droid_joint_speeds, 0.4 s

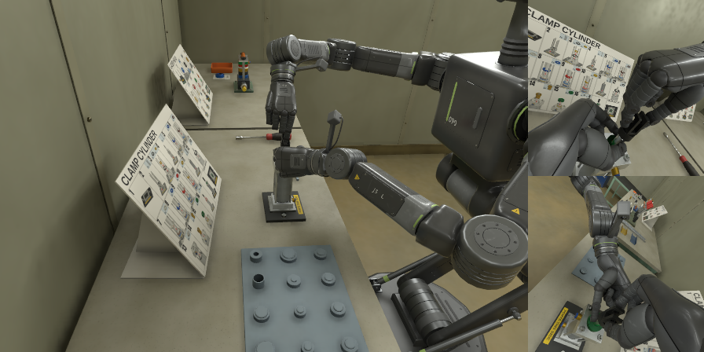R joints 97 26 -82 74 113 -69 -39, 545 -34 227, 3 1 -100, 10 100 1, 7, tips 15 30 124, 15 60 126, 6 44 64, -10 41 57, -22 42 51. L joints 66 37 -70 102 49 -28 96, 544 -30 180, 0 -91 -42, -100 0 0, 2, tips 16 -34 124, 16 -58 125, 6 -45 63, -10 -43 56, -22 -42 51. Torso joints 272. Base. Camera 683 778 614, -9 -85 -53, -100 9 2

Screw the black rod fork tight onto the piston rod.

[0.39, 0.15, -0.50, 0.70, -1.03, 0.46, 2.44, 1.00, 0.000, 0.000, 0.000, 0.000, 0.000, 0.000, 0.000, 0.001, -0.003, 0.000, 0.004, -0.002, 0.000, 0.000, 0.000, 0.01, 0.00, 0.00, 0.01, 0.01, -0.01, 0.00, 1.00, 0.000, 0.000, 0.000, 0.000, 0.000, 0.000, 0.000, 0.000, 0.000, 0.000, 0.000, 0.000, 0.000, 0.000, 0.000, -0.005, 0.000, 0.000, 0.000]
